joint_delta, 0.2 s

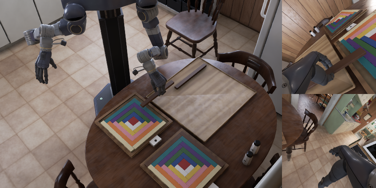R joints 99 75 -55 129 70 -102 43, 332 -401 264, 0 0 -100, 88 -48 0, 96, tips 15 -12 123, 21 106 124, 4 106 125, -13 107 122, -28 104 102. L joints 36 18 -61 115 -17 -102 51, 444 179 71, 2 2 -100, -86 -52 -3, 18, tips 15 -30 124, 23 -63 126, 6 -64 125, -10 -43 56, -22 -42 51. Torso joints 514. Base. Camera 1575 -97 1434, -64 10 -76, 21 98 -5

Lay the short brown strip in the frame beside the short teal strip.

R501499499500499501499500 L372559504454512447613485t502483495i499511497m500508497r500500500l501500500 B500500500
